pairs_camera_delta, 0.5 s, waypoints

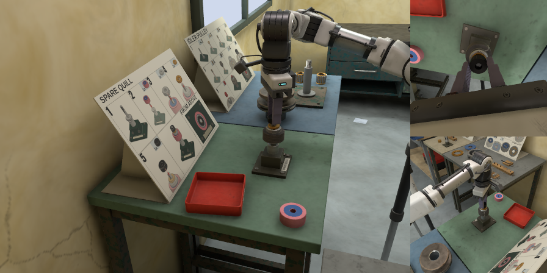R 176 -52 908, 6 88 48, -11 -47 88, 30. Camera 545, -6 -88 -47

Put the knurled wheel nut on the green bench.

position x=-1 y=-17 z=-14 rotation rx=+0.0 ry=+0.2 rz=+0.1 grip=-30
